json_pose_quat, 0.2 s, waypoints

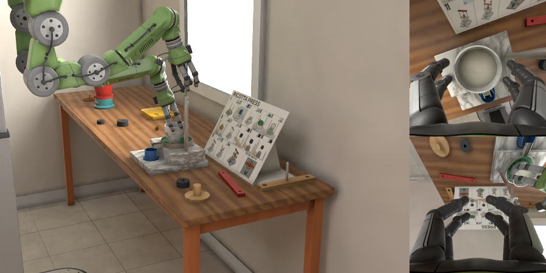R 564 -209 1127, 33 0 -94, -2 100 -1, 29, tips 18 -23 146, 18 22 147, -18 22 146, -18 -23 147. L 599 0 923, 32 -11 -94, -34 -94 0, 104, tips 18 61 147, 18 -60 147, -18 -60 146, -18 60 146. Base. Camera -246 -1996 1540, 42 86 -30, 90 -44 0
{"right": {"position": [0.564, -0.209, 1.127], "rotation": [0.169, -0.008, 0.985, -0.003], "gripper": 0.029, "thumb": [0.018, -0.023, 0.146], "index": [0.018, 0.022, 0.147], "middle": [-0.018, 0.022, 0.146], "ring": [-0.018, -0.023, 0.147]}, "left": {"position": [0.599, 0.000, 0.923], "rotation": [0.029, 0.970, -0.172, 0.169], "gripper": 0.104, "thumb": [0.018, 0.061, 0.147], "index": [0.018, -0.060, 0.147], "middle": [-0.018, -0.060, 0.146], "ring": [-0.018, 0.060, 0.146]}, "base": [0.000, 0.000, 0.000]}

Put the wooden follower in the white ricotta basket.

{"right": {"position": [0.564, -0.225, 1.112], "rotation": [0.163, -0.139, 0.976, -0.030], "thumb": [0.018, -0.022, 0.146], "index": [0.018, 0.023, 0.147], "middle": [-0.018, 0.023, 0.147]}, "left": {"position": [0.581, 0.000, 0.937], "rotation": [0.029, 0.970, -0.172, 0.168], "gripper": 0.105}}
